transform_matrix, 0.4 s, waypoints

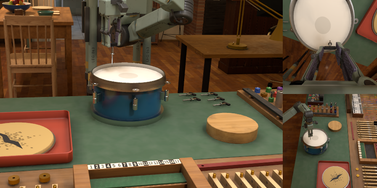R 639 -118 261, 0 0 -100, 38 -92 0, 35. Base. Camera 2031 -313 554, -92 21 -33, 20 98 4
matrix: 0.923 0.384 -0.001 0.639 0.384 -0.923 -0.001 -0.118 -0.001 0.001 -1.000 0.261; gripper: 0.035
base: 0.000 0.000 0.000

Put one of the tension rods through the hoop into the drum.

matrix: 0.984 0.178 -0.004 0.621 0.178 -0.984 -0.007 -0.169 -0.005 0.007 -1.000 0.259; gripper: 0.033
